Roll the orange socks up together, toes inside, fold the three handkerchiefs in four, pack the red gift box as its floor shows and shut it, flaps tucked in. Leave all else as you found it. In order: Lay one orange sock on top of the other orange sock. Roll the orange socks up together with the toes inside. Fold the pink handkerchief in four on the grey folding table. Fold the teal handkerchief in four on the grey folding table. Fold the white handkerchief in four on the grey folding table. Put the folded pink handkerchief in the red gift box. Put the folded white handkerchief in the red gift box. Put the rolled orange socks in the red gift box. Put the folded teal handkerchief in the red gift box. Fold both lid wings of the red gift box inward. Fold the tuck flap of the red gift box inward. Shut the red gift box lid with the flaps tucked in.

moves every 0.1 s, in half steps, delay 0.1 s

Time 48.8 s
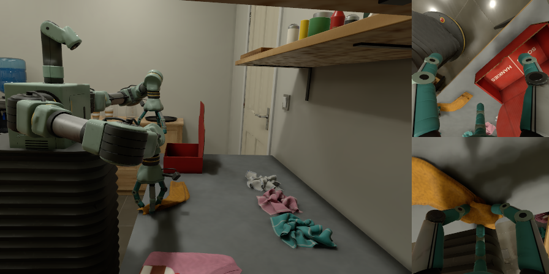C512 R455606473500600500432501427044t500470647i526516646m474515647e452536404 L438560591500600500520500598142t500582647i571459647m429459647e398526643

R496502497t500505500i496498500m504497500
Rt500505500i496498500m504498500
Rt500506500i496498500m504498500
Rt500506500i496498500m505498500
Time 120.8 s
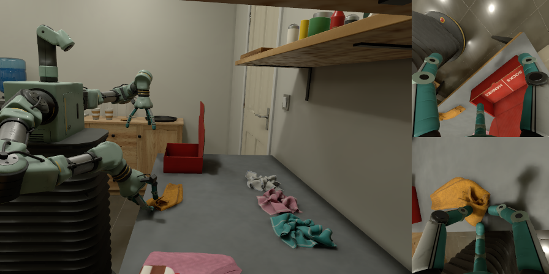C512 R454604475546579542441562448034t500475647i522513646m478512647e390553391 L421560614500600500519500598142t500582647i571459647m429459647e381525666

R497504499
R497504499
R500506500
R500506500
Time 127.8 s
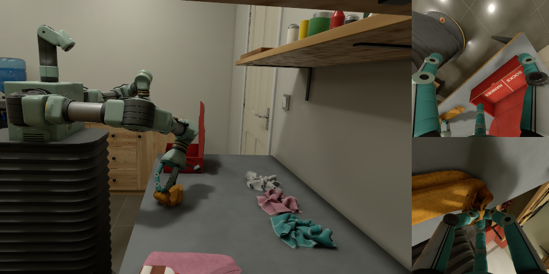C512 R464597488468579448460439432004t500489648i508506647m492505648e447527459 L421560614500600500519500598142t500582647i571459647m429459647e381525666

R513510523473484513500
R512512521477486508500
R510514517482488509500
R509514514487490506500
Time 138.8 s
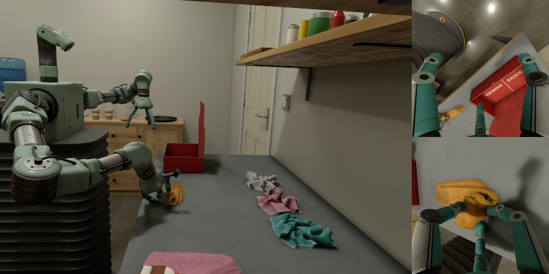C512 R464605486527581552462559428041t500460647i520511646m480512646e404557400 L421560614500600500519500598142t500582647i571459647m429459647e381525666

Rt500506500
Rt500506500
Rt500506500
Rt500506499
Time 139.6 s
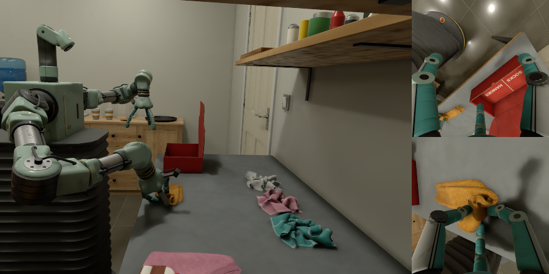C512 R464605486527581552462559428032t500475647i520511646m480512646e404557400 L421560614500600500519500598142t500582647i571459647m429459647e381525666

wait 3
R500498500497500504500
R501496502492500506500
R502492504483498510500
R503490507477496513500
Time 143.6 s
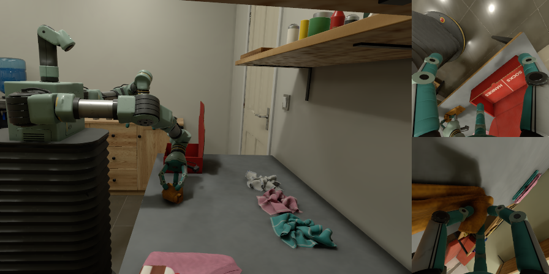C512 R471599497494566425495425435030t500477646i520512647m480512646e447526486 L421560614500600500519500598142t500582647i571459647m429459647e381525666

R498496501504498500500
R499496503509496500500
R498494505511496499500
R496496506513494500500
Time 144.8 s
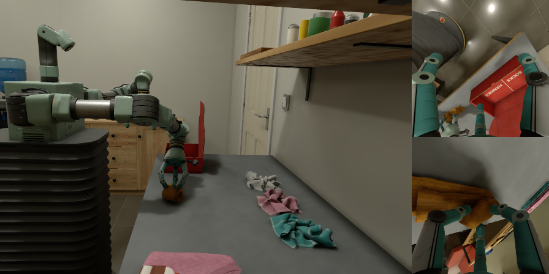C512 R471599502498580440498440420039t500472646i524514647m476514647e448525477 L421560614500600500519500598142t500582647i571459647m429459647e381525666

R499498516520500500500
R500500518517500499500
R499500516515500499500
R498500514513500500500
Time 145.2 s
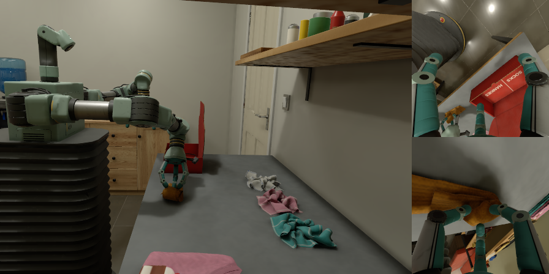C512 R471599505498585448498448415039t500472646i524514647m476514647e448526473 L421560614500600500519500598142t500582647i571459647m429459647e381525666

R499500512511500499500
hold
hold
hold
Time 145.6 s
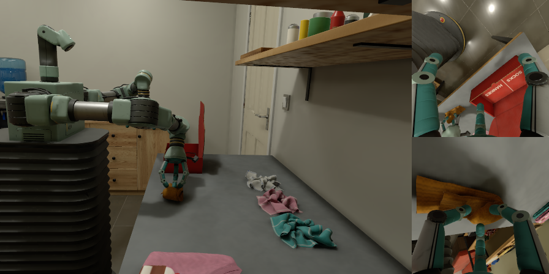C512 R472600507498588452497452412039t500472646i524514647m476514647e448527472 L421560614500600500519500598142t500582647i571459647m429459647e381525666

R497498499
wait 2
R497496499502500499500
R497492499504500500500
R497484499508500498500
R497474499513502500500
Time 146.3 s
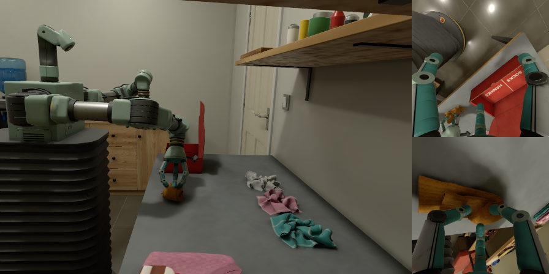C512 R471599508498589454497454411039t500472646i524514647m476514647e448527472 L421560614500600500519500598142t500582647i571459647m429459647e381525666

R499464498520502500500
R497458495529502500500
R498454490538500500500e492504417
R498454481544498499500
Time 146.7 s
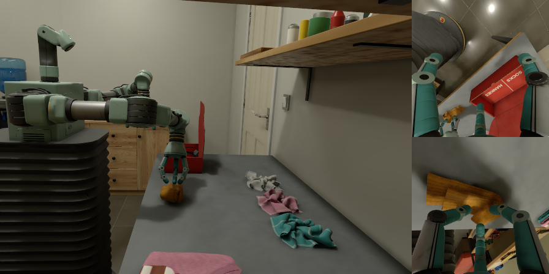C512 R471595508498592462497461408039t500472646i524514647m476514647e448525466 L421560614500600500519500598142t500582647i571459647m429459647e381525666

R496456473547496500500
R496462464548494499500
R496466458548494499500
R496472453546494498500
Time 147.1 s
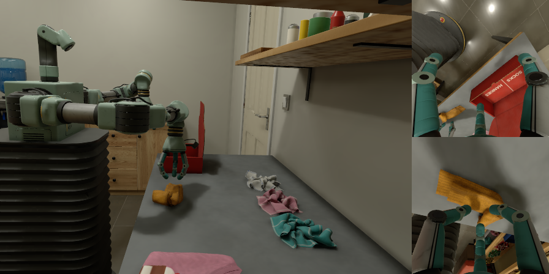C512 R471589505499599488499488401039t500472646i524514647m476514647e445527449 L421560614500600500519500598142t500582647i571459647m429459647e381525666

R496478453541494498500
R497484460533494500500
R498488468526494499500
hold
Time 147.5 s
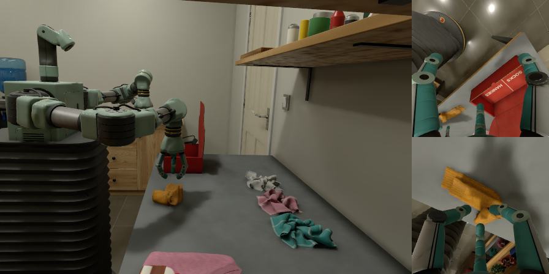C512 R471586499500600509502509400039t500472646i524514647m476514647e439532433 L421560614500600500519500598142t500582647i571459647m429459647e381525666

R497496488509498500500
R497498495
hold
hold
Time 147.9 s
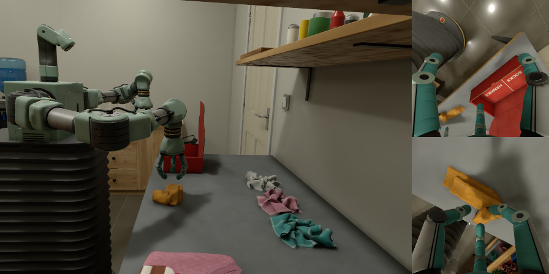C512 R471585497500599514503514401039t500472646i524514647m476514647e437533428 L421560614500600500519500598142t500582647i571459647m429459647e381525666

R495498494500502500500
R492498488503506501500
R489498481504510500500
R487498473506516499500
R485500467508518498500
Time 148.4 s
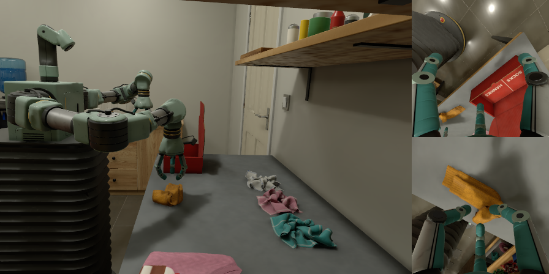C512 R470585497499599515502515401039t500472646i524514647m476514647e436534426 L421560614500600500519500598142t500582647i571459647m429459647e381525666

R482500462511522499500
R481502460513524499500
R480502458513524499500
R479506459514526498500
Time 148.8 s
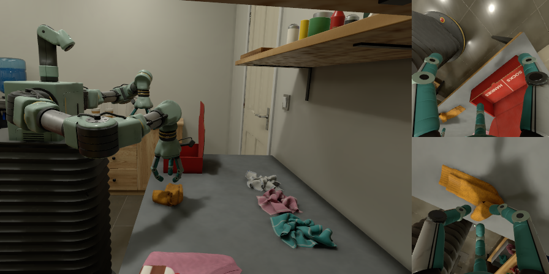C512 R468586491502598520490520403039t500472646i524514647m476514647e431536419 L421560614500600500519500598142t500582647i571459647m429459647e381525666

R479506459516528497500
R479510461520530495500
R479512464522532494500
R482516471523534493500
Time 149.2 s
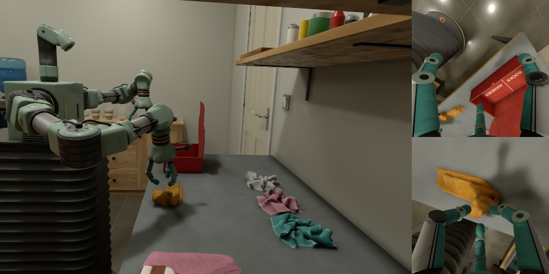C512 R465587485507596527477528407039t500472646i524514647m476514647e423540411 L421560614500600500519500598142t500582647i571459647m429459647e381525666

R484518481525534493500
R488524488528534489500
R490530494527532487500
R493536494526528485500
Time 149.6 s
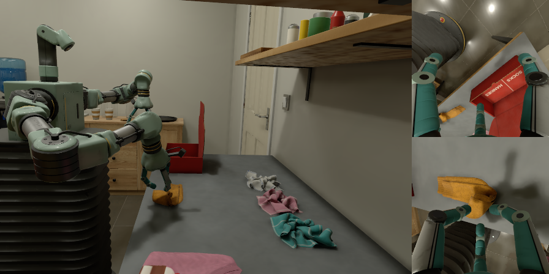C512 R463590482517591538462541417039t500472646i524514647m476514647e413546403 L421560614500600500519500598142t500582647i571459647m429459647e381525666

R494538496526524485500
R495540498523518487500
R496540500517512490500
R496540502512508492500
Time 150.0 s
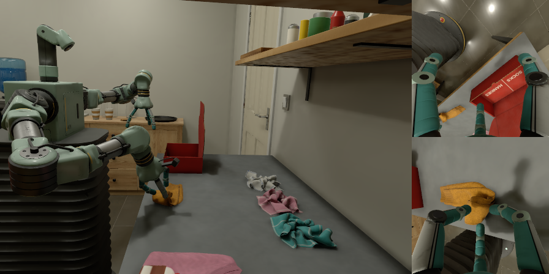C512 R463596482529584547455555429039t500472646i524514647m476514647e404552398 L421560614500600500519500598142t500582647i571459647m429459647e381525666

R499540503508504494500
R502534508506502495500
R505526511
R507516514
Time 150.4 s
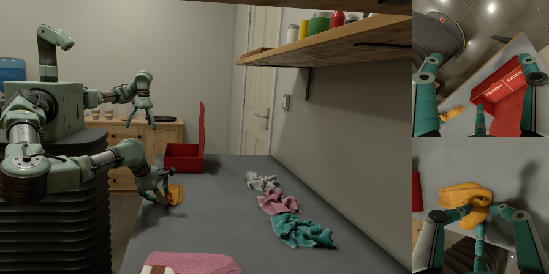C512 R463602482534580550455560434039t500472646i524514647m476514647e400556397 L421560614500600500519500598142t500582647i571459647m429459647e381525666

R507508514
R505502511
hold
hold
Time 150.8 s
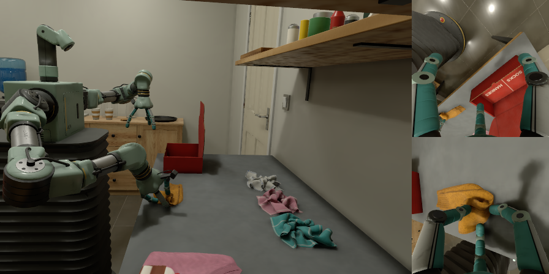C512 R464604484534579551455561435039t500472646i524514647m476514646e401558398 L421560614500600500519500598142t500582647i571459647m429459647e381525666

hold
hold
Rt500505500i495497499m504498500
R500500500
R501500502i495497500
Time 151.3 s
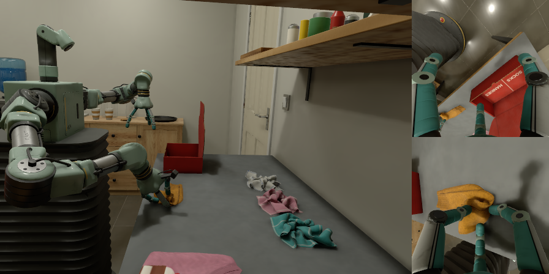C512 R465604485534579551455561435035t500475646i522513647m478513646e401558399 L421560614500600500519500598142t500582647i571459647m429459647e381525666

R501500502t500505500i496498500m504498500
R501500502i496498500
R501500502t500505500i496497500m504498500
Rt500505500i496498500m504498500
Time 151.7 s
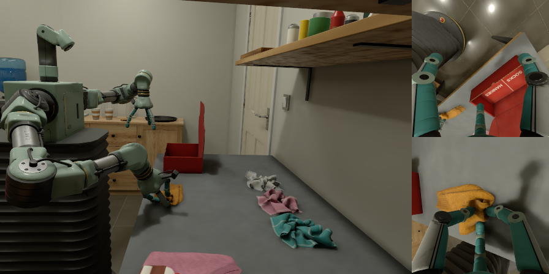C512 R465604485534579551455561435026t500480646i518510646m481511646e402559399 L421560614500600500519500598142t500582647i571459647m429459647e381525666

R501500502t500505500i496498500m504498500
Rt500505500i495497500m504498500
R499500503t500505500m504498500
R499500503t500505500i495497500m505498500
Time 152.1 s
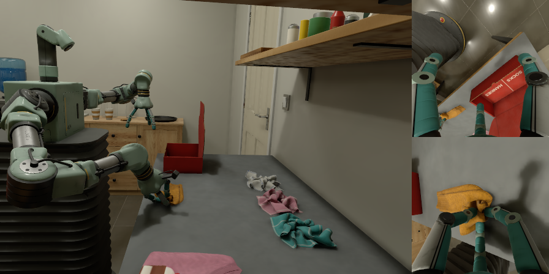C512 R465605485534579551455561435016t500485647i513508647m484508647e402559399 L421560614500600500519500598142t500582647i571459647m429459647e381525666

R499500503t500506500i494497500m505498500
R501500502502498499500t500507499i494496499m506497499
R502500504t500508499i492496498m507497499
R502502504t500503498i496498498m507497499
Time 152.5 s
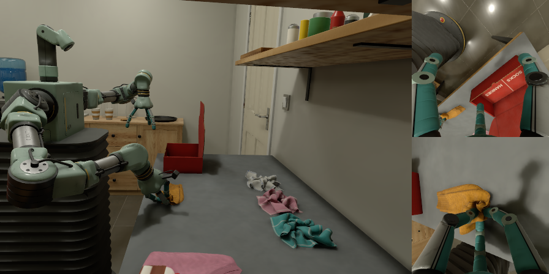C512 R465605485534579551456561435011t500488648i512507649m486507648e402559400 L421560614500600500519500598142t500582647i571459647m429459647e381525666

R502502504499500498500t500507497i491495496m507497497
Rt500512495i487492493m511494494
Rt500515493i483490490m515492491
Rm514493492
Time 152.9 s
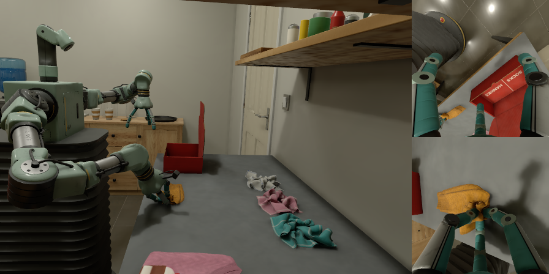C512 R466605486535578551457562435008t500489649i510507648m488506648e402559400 L421560614500600500519500598142t500582647i571459647m429459647e381525666

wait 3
R498498501495500504500
R498494501491498509500
R501490502484496512500
R503484505479496516500
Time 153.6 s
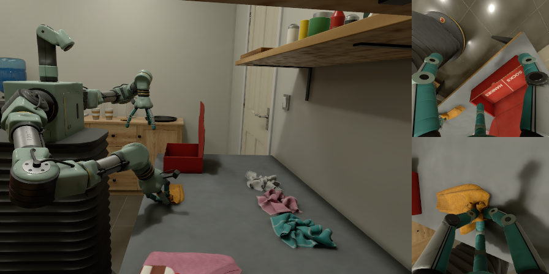C512 R466605486534580550456560433008t500490648i510507648m489507647e404559400 L421560614500600500519500598142t500582647i571459647m429459647e381525666

R503480507472494520500
R502476508468494522500
R502474510464492521500
R502474510464492521500i485489491
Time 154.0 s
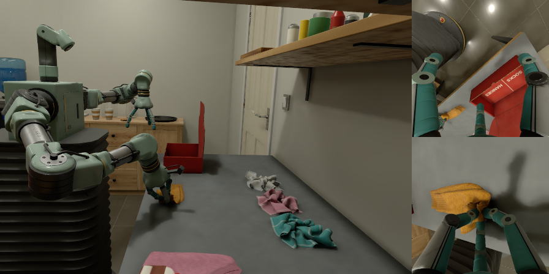C512 R466603487524588540453547425007t500490648i509507648m489507647e412555405 L421560614500600500519500598142t500582647i571459647m429459647e381525666

R503476512461490521500
R503476512461490521500
R503478512461490521500
R504478514463490520500
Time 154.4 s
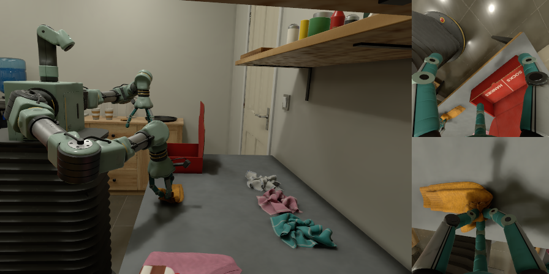C512 R467600488514596525452528417007t500490648i509508648m489507647e424548414 L421560614500600500519500598142t500582647i571459647m429459647e381525666

R504478514463490520500
R503480516463488520500
R504480518460488519500
R505482520462486518500
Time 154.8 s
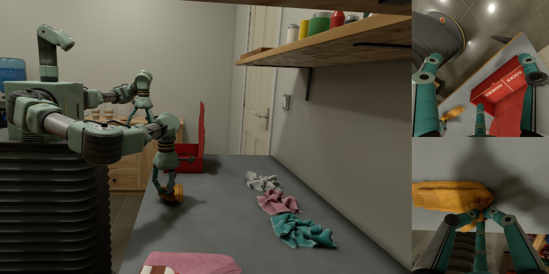C512 R467597489501600503456503410007t500490648i509508648m489507647e434540425 L421560614500600500519500598142t500582647i571459647m429459647e381525666

R505484520461486516500t500512494
R505486520461486516500
R505488520460486514500
R506492522461484512500
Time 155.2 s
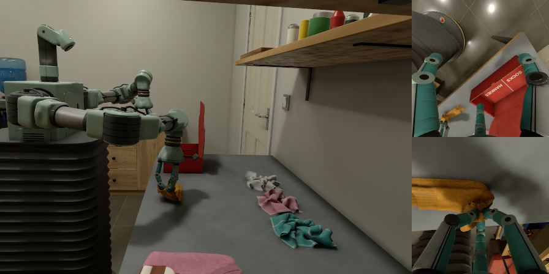C512 R468595492492598482463480409007t500491648i509508648m489507647e442532439 L421560614500600500519500598142t500582647i571459647m429459647e381525666

R506494522460484510500
R506498522461482507500
R506500522461482507500
R505502524462482509500
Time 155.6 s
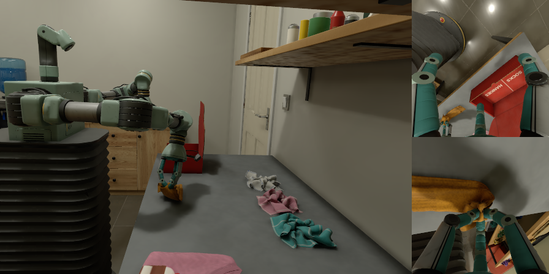C512 R469594495488591461473459413007t500491648i509508648m489507647e447525455 L421560614500600500519500598142t500582647i571459647m429459647e381525666

R506502526462482509500
R506502526462482509500
R506504528464482508500
R506506528468484508500
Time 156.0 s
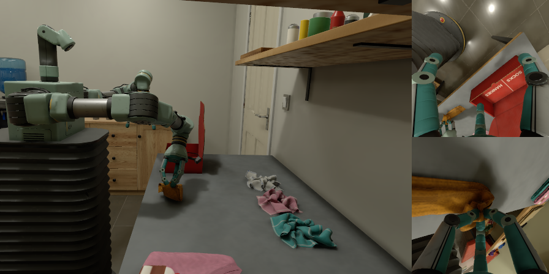C512 R470595499488581442484441421007t500491648i509508649m489507647e448522473 L421560614500600500519500598142t500582647i571459647m429459647e381525666

R506510526472486506500
R505514524478486504500
R503516521481488502500
R501516517487490500500
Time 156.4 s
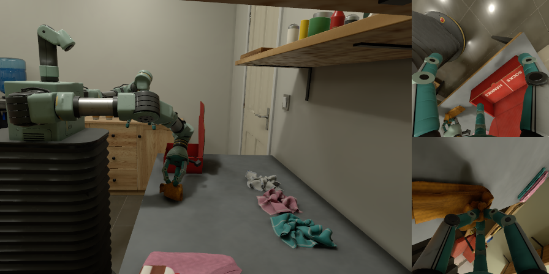C512 R472596503490570429492428431007t500491648i509508649m489507647e447523489 L421560614500600500519500598142t500582647i571459647m429459647e381525666

R501514513490492498500
R502512508493494499500
R500508504
hold
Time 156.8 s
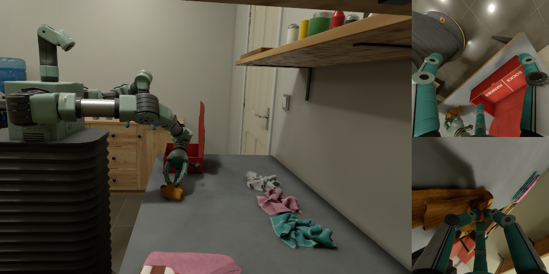C512 R472599505494565424495424435007t500491647i509508649m489507647e445526496 L421560614500600500519500598142t500582647i571459647m429459647e381525666

hold
hold
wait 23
R498500501
R500502504500498500500
